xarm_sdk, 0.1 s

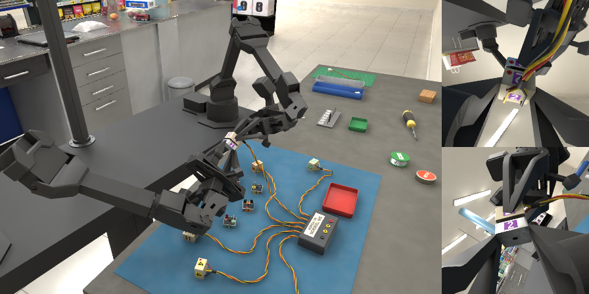R 415 49 169, -39 88 27, 51 45 -73, 28. L 415 82 187, -30 -95 -8, 84 -31 44, 28. Camera 824 -478 575, -54 66 -52, 78 63 0
right.set_servo_cartesian([414.6, 48.7, 168.9, -69.3, -39.0, 10.4])
right.set_gripper_position(359)
left.set_servo_cartesian([415.0, 81.7, 187.0, 101.0, 63.5, -7.8])
left.set_gripper_position(366)

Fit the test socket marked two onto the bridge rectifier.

right.set_servo_cartesian([414.3, 50.0, 171.2, -69.3, -39.0, 10.4])
right.set_gripper_position(230)
left.set_servo_cartesian([414.4, 79.5, 186.9, 101.1, 63.5, -7.7])
left.set_gripper_position(234)
